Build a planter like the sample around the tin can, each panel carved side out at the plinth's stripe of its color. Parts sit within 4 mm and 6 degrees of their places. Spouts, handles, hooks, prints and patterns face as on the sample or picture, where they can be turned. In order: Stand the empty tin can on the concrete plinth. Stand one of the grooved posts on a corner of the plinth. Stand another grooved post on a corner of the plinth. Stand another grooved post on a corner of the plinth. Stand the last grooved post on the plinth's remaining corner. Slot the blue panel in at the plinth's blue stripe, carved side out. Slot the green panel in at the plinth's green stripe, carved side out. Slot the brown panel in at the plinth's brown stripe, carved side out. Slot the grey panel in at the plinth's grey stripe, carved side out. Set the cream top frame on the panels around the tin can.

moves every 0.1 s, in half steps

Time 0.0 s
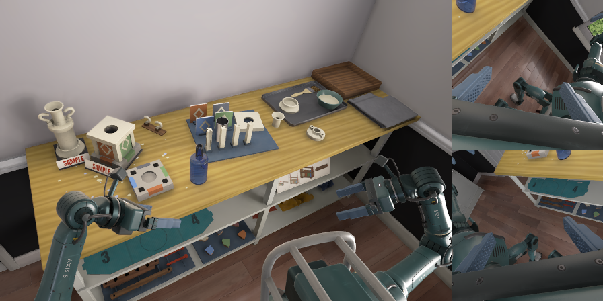C545 R593666369421561508534533588110e677694356 L475666353568563538571458443110e428686283

hold
R500498500 L500498500
R500490500e500490500 L500490500e500490500
R500480500e502480499 L500480500e500480500
R500472500e501470497 L500472500e499470498
R500464500e501462497 L500464500e499462498
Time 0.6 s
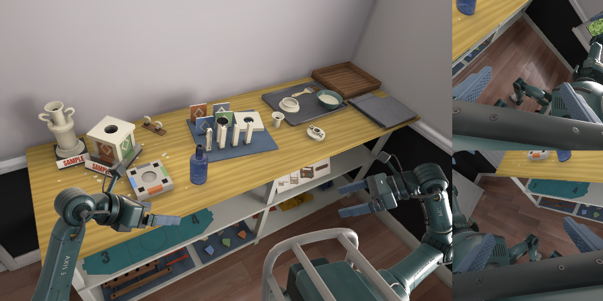C545 R593661369421561508534533588110e677691357 L475661353568563538571458443110e428682283

R500456500e500454500 L500456500e500456500
R500448500e496452508 L500448500e502452503
R500450500e492456513 L500450500e502454506
R500454500e496458508 L500454500e501458504
R500454500e498456504 L500454500e501456502
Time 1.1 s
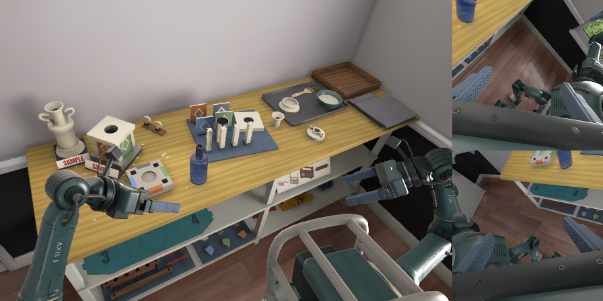C545 R593648369421561507534533588110e676678359 L475648353568563538571458443110e428670284

R500458500e498460501 L500458500e500458500
R500460500e500460500 L500460500e500460500
R500462500e502460496 L500462500e499460498
R500460500e504458495 L500462500e499458498
R500458500e502456496 L500458500e499458498
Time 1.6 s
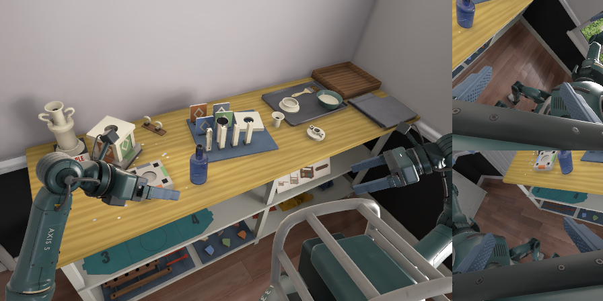C545 R593637369421561507534533588110e676667358 L475637352568563538571458443110e428658284

R500452500e498454501 L500454500e500454500
R500456500e500456500 L500456500e500456500
R500460500e501458497 L500458500e500458500
R500460500e500460500 L500460500e500460500
R500458500e499460503 L500460500e500460500
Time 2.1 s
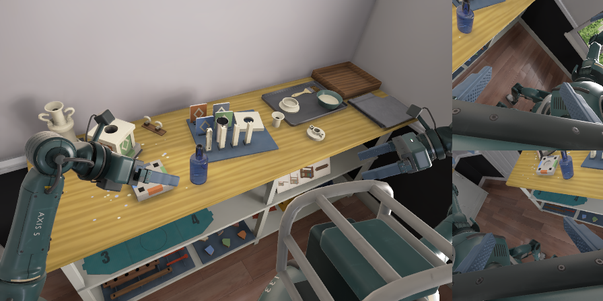C545 R593625369421561507534533588110e676655358 L475624352568563538571458443110e428646284

R500456500e498458501 L500458500e500458500
R500462500e502460496 L500462500e499460498
R500462500e502460496 L500460500e500460500
R500462500e500460500 L500460500e500460500
R500460500e500460500 L500460500e500460500
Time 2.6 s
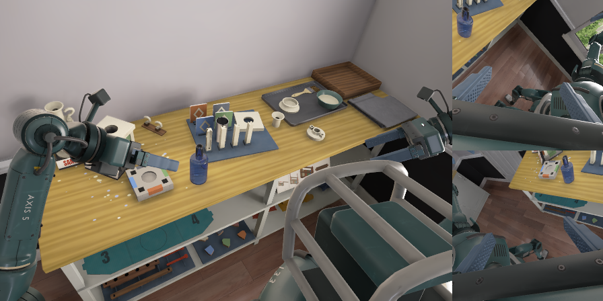C545 R593613369421561508534533588110e676643358 L475613352568563538571458443110e428635284

R498460501e500458500 L500460500e500460500
R500464500e503460493 L500464500e499462496
R500472500e508466487 L500474500e498468494
R500482500e507476488 L500484500e498478494
L500492500
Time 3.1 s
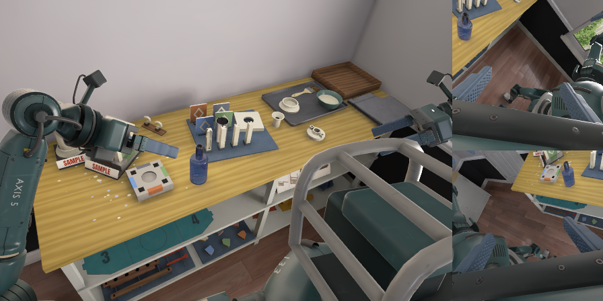C545 R593605369421561508534533588110e677634356 L475605352568563538571458443110e428626283

hold
hold
hold
hold
B502499501
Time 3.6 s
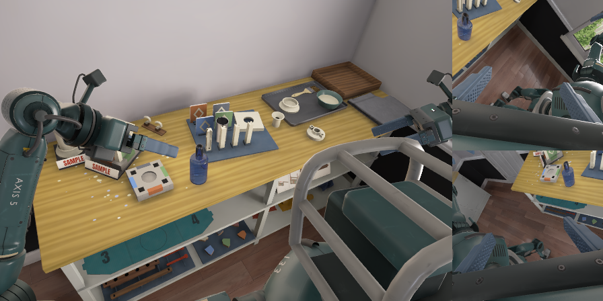C545 R593605369421561508534533588110e677634356 L475605352568563538571458443110e428626283

B508495502
B517490505
B526484508
B534479510
B542475512
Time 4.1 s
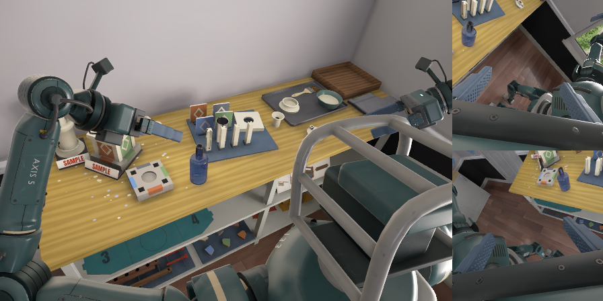C545 R593605382421561506532533589110e678634371 L475605363567563540572458445110e430626292

R501500502 B548472514
B552470516
B555468517
B557467517
B557467516
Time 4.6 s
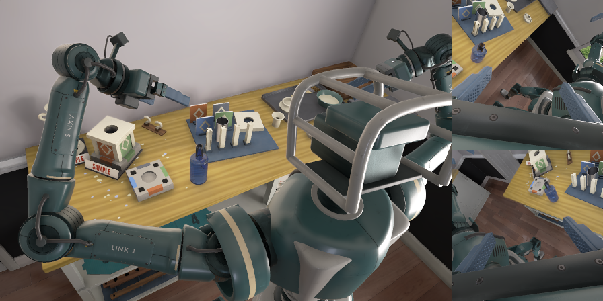C545 R592605421421561500526533591110e677634412 L476605394564563544575458450110e435625317

B555468516
B551470515
B546472514
B540476512
B533481510
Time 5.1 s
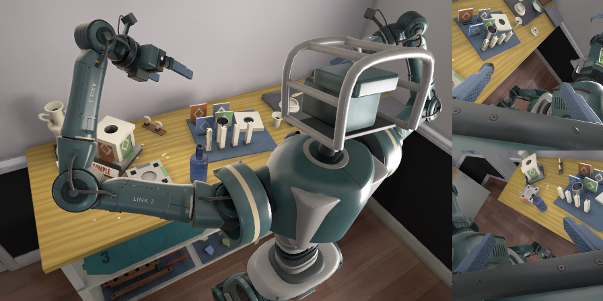C545 R590605451421561496522533592110e675634449 L475605418562563547578458454110e438625341

B525486508
B515491505
B506496502
hold
hold
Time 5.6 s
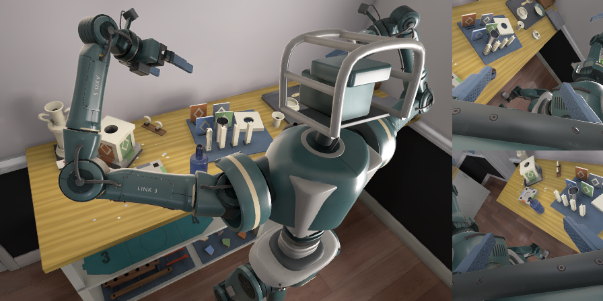C545 R588605459421561495520533592110e674634460 L474605424561563548579458455110e439625348

hold
hold
hold
hold
hold
hold
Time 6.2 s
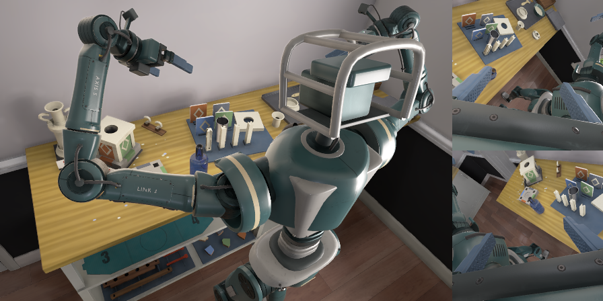C545 R588605459421561495520533592110e674634459 L474605424561563548579458455110e439625348

L505510511500500500464
L512522521
L519538536501500502500
L524550551502500503500
L530562564502500506500
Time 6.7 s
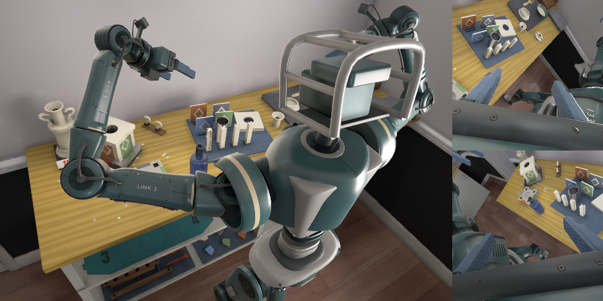C545 R588605459421561495520533592110e674634459 L479614434560564548579459455077e438628350

L533568569501500509500
L535570571504498509500
L533570569505498511500
L533570569505498511500
L535570571502498511500
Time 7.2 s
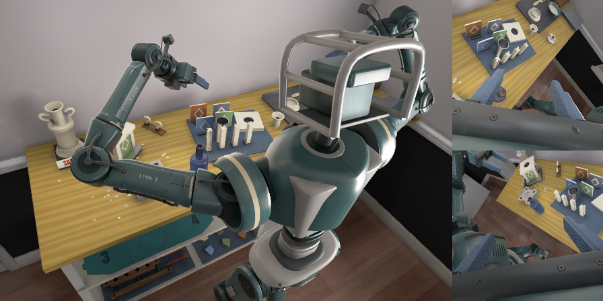C545 R588605459421561495520533592110e674634459 L488634453553568551584469455074e438631362

L533570572502498511500e508506552
L532570570504498509500e510508551
L533570569504498509500e513512556
L532570570504498509500e516514557
Re500500500 L533570572504498509500
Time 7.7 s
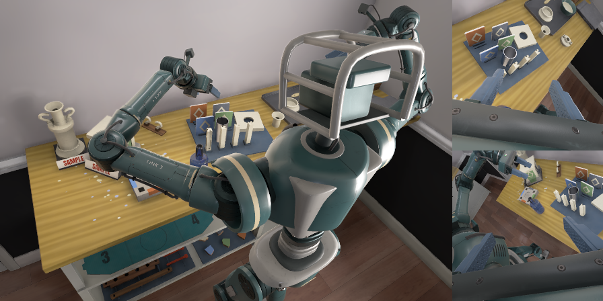C545 R588605459421561495520533592110e673634460 L497654473546571553587478455074e441634377

L533570572503498512500
L532570570503498512500
L531570568502498511500
L531572568502498511500
L530574567504496509500
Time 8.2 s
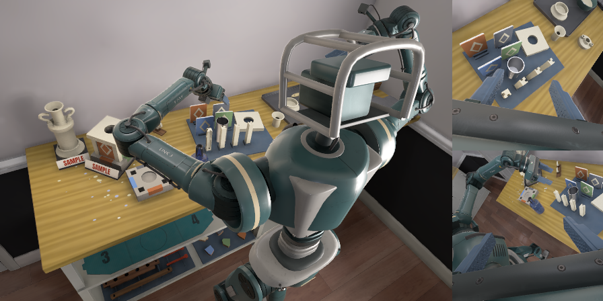C545 R588605459421561495520533592110e674634459 L506674492537575555589488456074e450639395

L528578565504496509500
L527580563502498511500
L525582560502498511500
L522584552502496511500
L517582541503496508500
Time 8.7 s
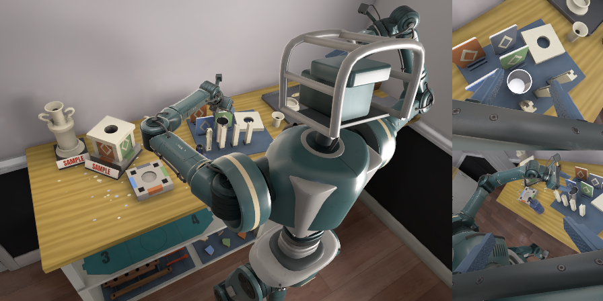C545 R588605459421561495520533592110e674634459 L514696508529577557590497457074e463648410

L511574531503498505500
L505558518
L501538509
L499520503
hold
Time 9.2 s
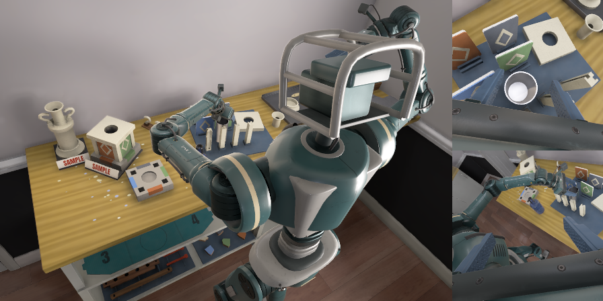C545 R588605459421561495520533592110e674634459 L515708512528577558591499458074e469655413

hold
hold
L493510500498496501500
L488522500498494501500
L491532501500494500500
L496534501
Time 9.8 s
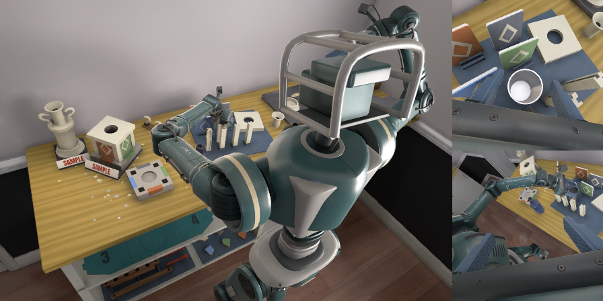C545 R588605459421561495520533592110e674634459 L513712512525577559592500461074e469656413

L499530498
L502522499
L500514500
hold
hold
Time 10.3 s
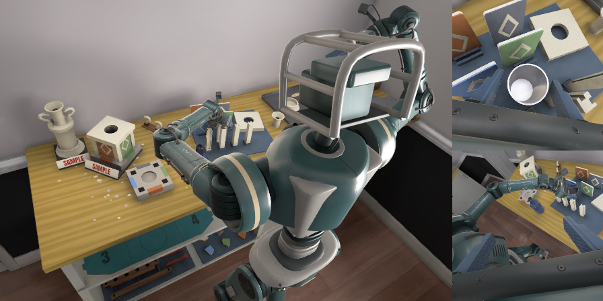C545 R588605459421561495520533592110e674634459 L513717512525577559592500461074e470659413

L500500500500500500481
hold
hold
hold
hold
hold
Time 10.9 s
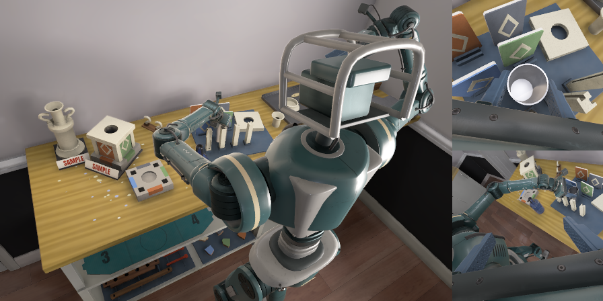C545 R588605459421561495520533592110e674634459 L513717512525577559592500461057e470659413

L500486500500500500493
L500470500
L500450500500500500493
L501434497
L500414500500502500500
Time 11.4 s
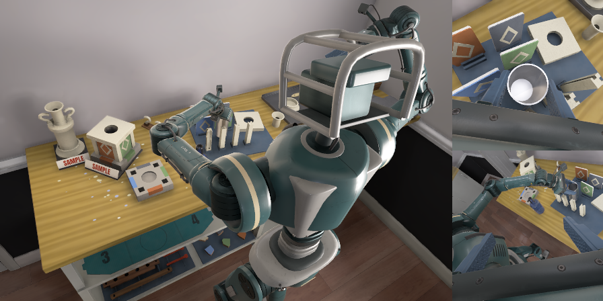C545 R588605459421561495520533592110e674634459 L513707512525577559592500461056e468654413

L497402499
L494396494500502500500e484444494
Re500500500 L485400484e478444488
L463422462500504500500e458458465
L442450440
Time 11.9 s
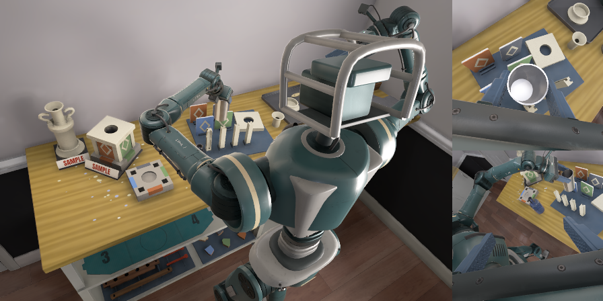C545 R589605459421561495520533592110e674634459 L509681507526577558591500459056e461641409

L428474430500502500500
L424492425500504500500
L424502425
L423510424497502499500
L423514424497504499500
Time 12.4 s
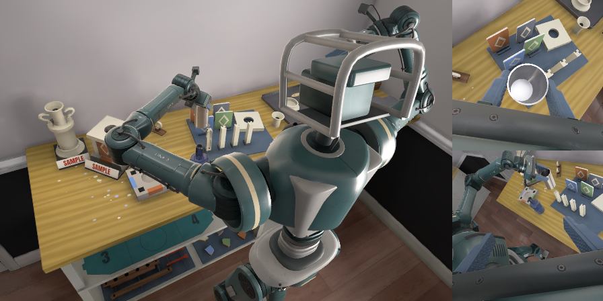C545 R588605459421561495520533592110e674634459 L489678487528577558590500457056e445641387

L424516425
L424520425500502500500
L426522427500502500500
L426524427500504500500
L426528427
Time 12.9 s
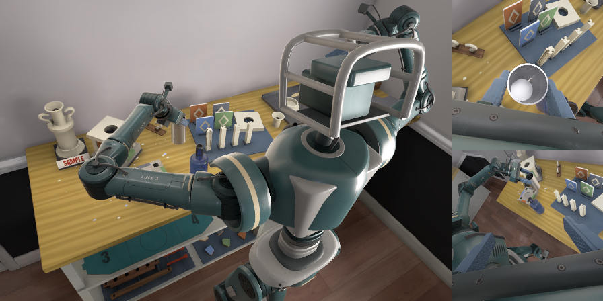C545 R588605459421561495520533592110e674634459 L468684466529577557589500454056e438644362

L428532427500502500500
L429536429500504500500
L432544432e504500433
L435552437e505498446
L448560450498502501500
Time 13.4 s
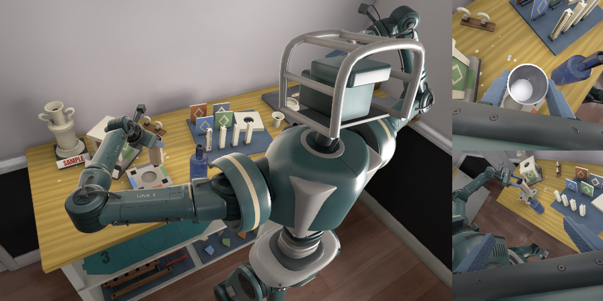C545 R588605459421561495520533592110e674634459 L449695447531576557588500452056e438646342

L464562464
L482552480
L493538493
L499520498
L500506500
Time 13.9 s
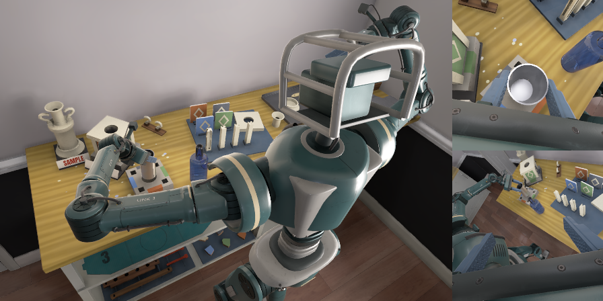C545 R588605459421561495520533592110e674634459 L444707441531577556587500452056e439648339

hold
hold
L500508500
L499516503
L498520501
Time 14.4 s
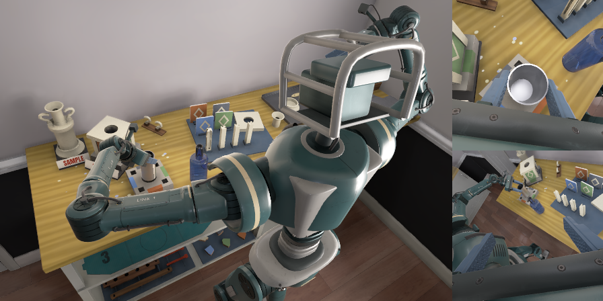C545 R588605459421561495520533592110e674634459 L444709442531577556587500451056e439649340

L500520500
L500518500
L500516500
L500510500
L500504500
hold
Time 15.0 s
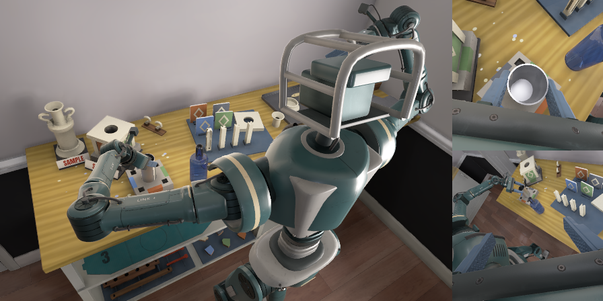C545 R588605459421561495520533592110e674634459 L444713442531577556588500452056e439650340

hold
L500504500500500500512
hold
hold
hold
L502492499
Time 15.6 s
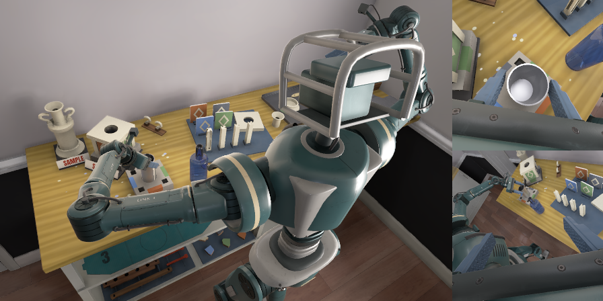C545 R588605459421561495520533592110e674634459 L444713442531577556588500452068e439650340

L500478500
L507464507500498500500
L525456520498496501500
L547462536497488502500
L568478553496478501500
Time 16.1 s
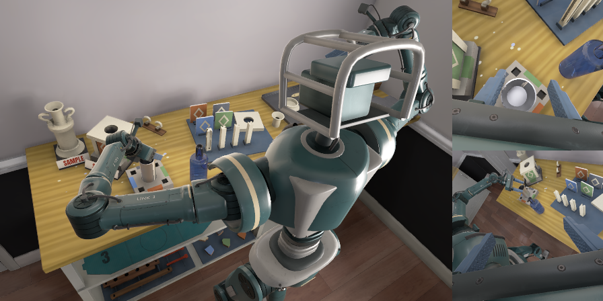C545 R588605459421561495520533592110e674634459 L448705444529577556589500454068e438648342

L579492563494472502493
L583498565492468503500
L583500565494466502493e502502590
L581500564494466502500
L581502564493466500493
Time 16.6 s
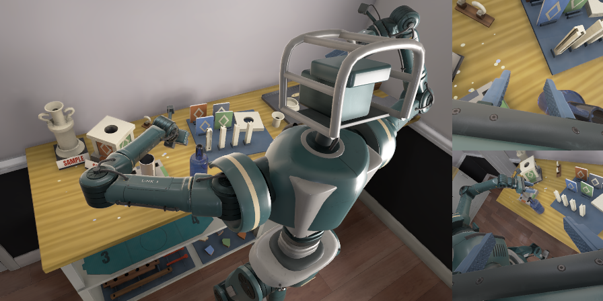C545 R588605459421561495520533592110e673634459 L472704464509582557599500483055e439649364

L582502563492466498500
L582502563492466498493
L582500563493466500500e554504618
L584500562493466500500
L584500562492466498500
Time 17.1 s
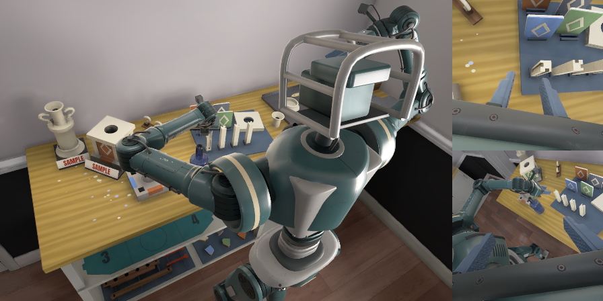C545 R588605459421561495520533592110e673634460 L495704481492586550599500515041e452652396

L581502557493470497500
L574502554494474499500
L560500544497482499497
L544498531499492498500
L524498518
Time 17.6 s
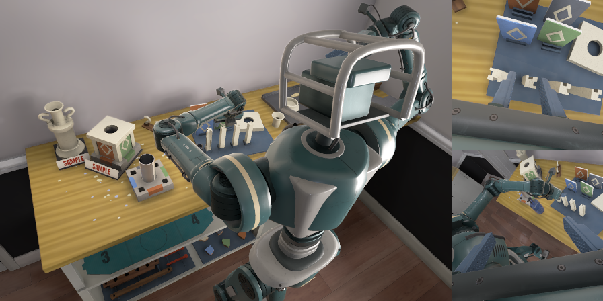C545 R589605459421561495520533592110e673634460 L512705494483588544594500535038e472653416

L509500506
hold
hold
hold
hold
L498514501
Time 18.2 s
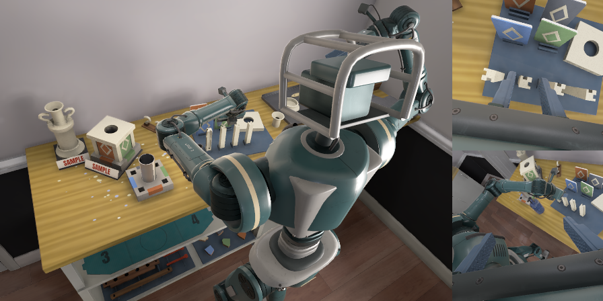C545 R588605459421561495520533592110e673634460 L514705495484589544594500535038e473653416

L498528501
L500536500
L501536502
L501532502
L500526500
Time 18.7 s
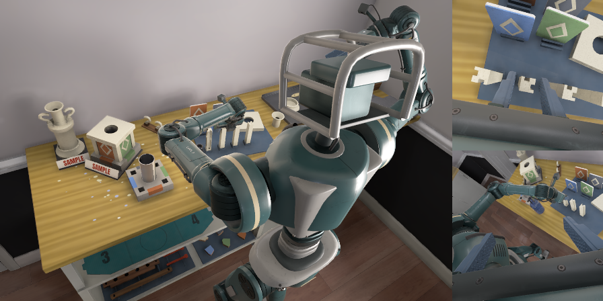C545 R588605459421561495520533592110e673634460 L513714496484589544594500535038e474658416

hold
L500504500
L500500500
L500500500500500500479
hold
hold
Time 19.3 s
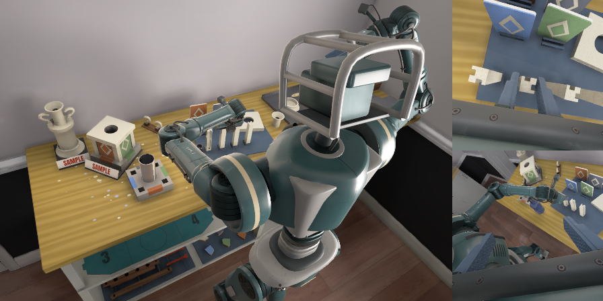C545 R588605459421561495520533592110e673634460 L514715496484589544594500535023e474659416

hold
hold
hold
L500500500500500500495
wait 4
L500486500500500500490
L500470500
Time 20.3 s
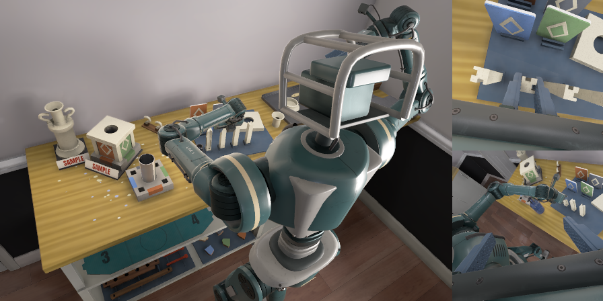C545 R588605459421561495520533592110e673634460 L513713496484589544594500535020e474658416

L500450500500502500500
L500434500500504500500
L500414500501512502500
L500400500501520502500
L495394496500526500500
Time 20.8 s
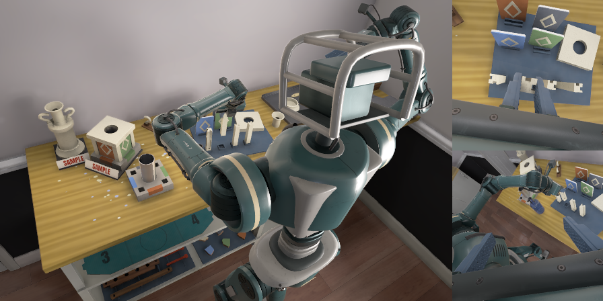C545 R588605459421561495520533592110e673634460 L514691496489588546597500524020e470648416

L483398489498530501500
L457418475498532501500
L431440461500532500500
L414460453500532500500
L410476451500532500500
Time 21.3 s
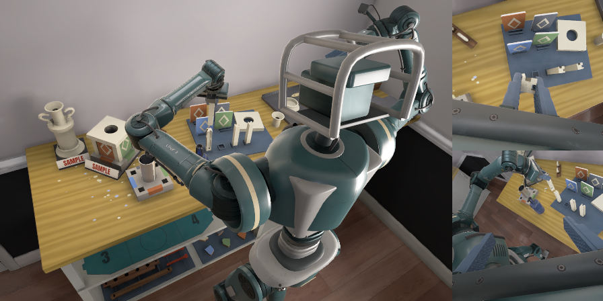C545 R588605459421561495520533592110e673634460 L497673486503588547600500493020e456640403

L409488450500532500500e439498418
L408494448500532500500e448500417
L407496446498534501500e458508422
Re504496495 L407502446498534501500
L407504449500532500500
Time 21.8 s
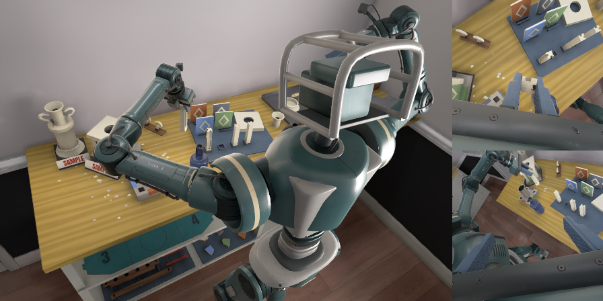C545 R588605459421561495520533592110e673634460 L472672471518588543593500463020e442642381

L407506446500532500500
L407510446498534501500
L407514446498534501500
L408518448500532500500
L408524448501532502500
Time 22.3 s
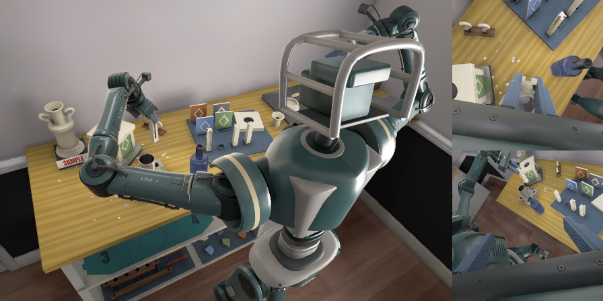C545 R588605459421561495520533592110e674634459 L447675456531588536577499436020e438644366

L411532448499534503500
L418544451498534501500
L432564459500532500500
L450582468500528500500
L473584484499522503500
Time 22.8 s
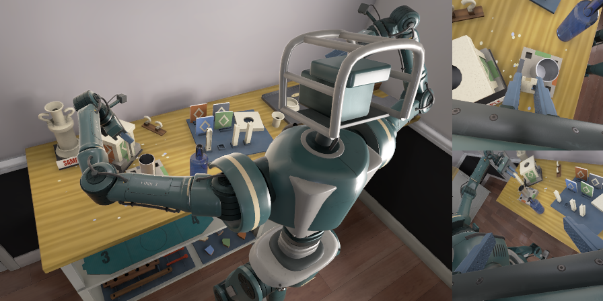C545 R588605459421561495520533592110e674634459 L428692445540588526556499417020e439649363

L492578496499514503500
L500560500
L500540500500502500500
L500520500
hold
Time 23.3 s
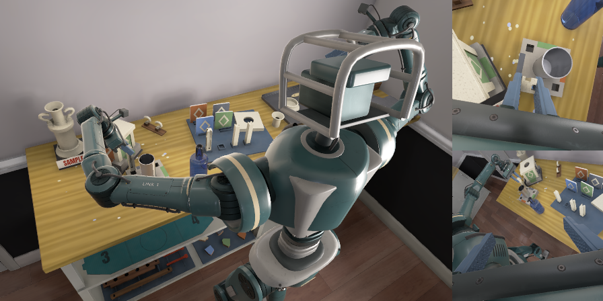C545 R588605459421561495520533592110e674634459 L428704445540588524552500414020e440654365

hold
hold
L501508497
L501518497
L501522497
L502522499
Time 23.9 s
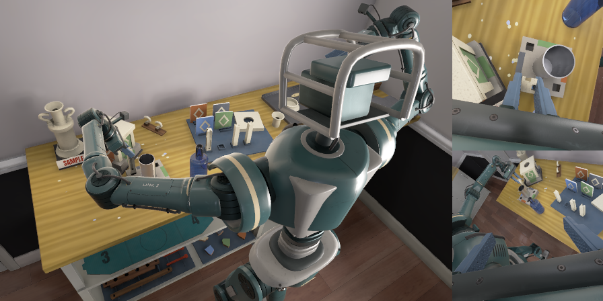C545 R588605459421561495520533592110e674634459 L428707444540588524552500414020e440655365

L502524499
L500524500
L500522500
L500518500
L500512500
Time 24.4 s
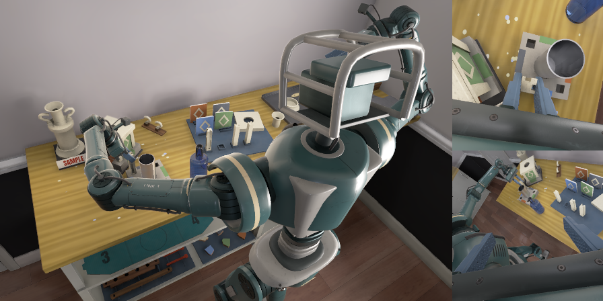C545 R588605459421561495520533592110e674634459 L428713444540588524552500414020e440658365

hold
hold
L500502500500500500510
L500502500500500500507
hold
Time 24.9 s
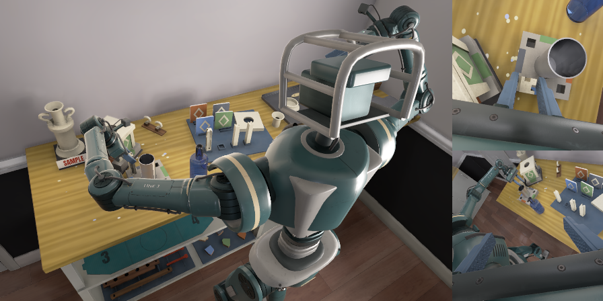C545 R588605459421561495520533592110e674634459 L428714444540588524552500414029e441658365

hold
L500492500
L500478500
L507464503
L519454511
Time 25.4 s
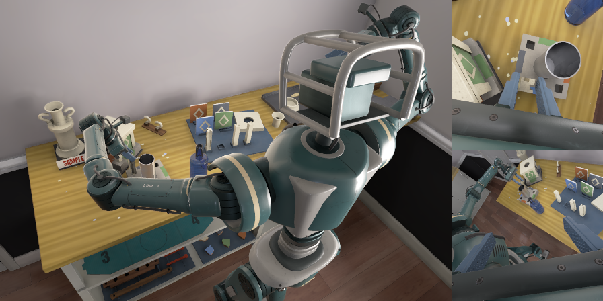C545 R588605459421561495520533592110e674634459 L429710445540588524552500414027e440656365

L539458527501502497500
L566476543502506496500
L585490552503508493511
L588496554504508492500e509504535
L591500555504510492500
